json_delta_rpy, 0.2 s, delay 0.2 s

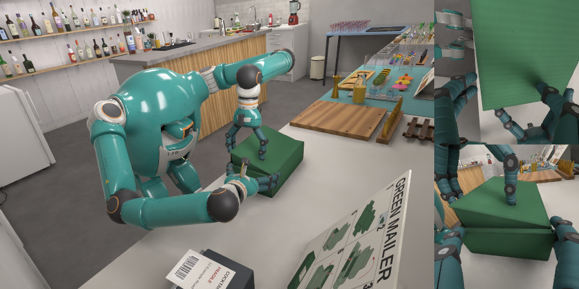R 528 -13 874, -37 89 -27, 93 35 -12, 126, tips 0 -75 146, 12 74 146, -12 75 146. L 468 30 908, -1 -12 -99, 99 15 -3, 93, tips 0 56 146, 12 -53 147, -12 -54 147. Base. Camera 952 -505 1326, -67 58 -47, 69 72 -11

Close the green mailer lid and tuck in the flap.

{"left": {"position": {"x": 0.1, "y": 0.0, "z": -3.7}, "rotation": {"roll": -0.6, "pitch": 3.4, "yaw": -0.1}, "grip": 0.75}}
